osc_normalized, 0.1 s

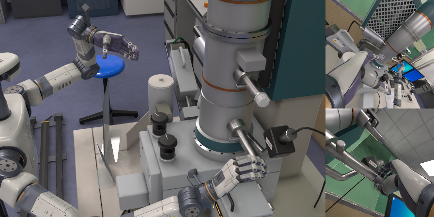R 817 -481 409, 100 -8 -4, 4 0 100, 23, tips 15 29 124, 22 67 125, 5 67 125, -12 61 122, -28 63 109. L 495 32 545, 15 -96 -23, -98 -17 7, 96, tips 15 12 123, 21 -106 124, 4 -106 125, -13 -107 122, -28 -104 102. Camera 374 -1211 1204, 17 79 -58, 98 -21 0

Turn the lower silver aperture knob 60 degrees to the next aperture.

[0.002, -0.002, 0.004, -0.004, 0.118, 0.000, 0.84, 0.000, 0.000, 0.000, 0.000, 0.000, 0.000, 0.000, 0.000, 0.000, 0.000, 0.000, 0.000, 0.000, 0.000, 0.000, 0.000, 0.000, 0.000, 0.000, 0.000, 0.000, -1.00, 0.000, 0.000, 0.000, 0.000, 0.000, 0.000, 0.000, 0.000, 0.000, 0.000, 0.000, 0.000, 0.000, 0.000, 0.000]
